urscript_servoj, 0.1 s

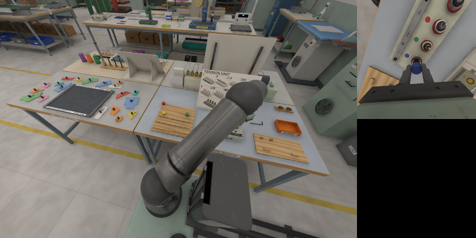R joints 132 50 13 77 -12 55 -153, -310 -518 94, 0 0 -100, 60 -80 0, 27. Torso joints 508. Base. Camera -49 76 735, 16 -62 -77, -97 -25 0
servoj([2.3024, 0.8682, 0.2286, 1.3452, -0.2147, 0.9525, -2.6675])
rq_move(193)
set_torso([0.508])
set_base([0.000, 0.000, 0.0000])

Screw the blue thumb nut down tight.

servoj([2.2371, 0.8614, 0.1221, 1.3415, -0.1146, 0.9460, -2.2853])
rq_move(208)
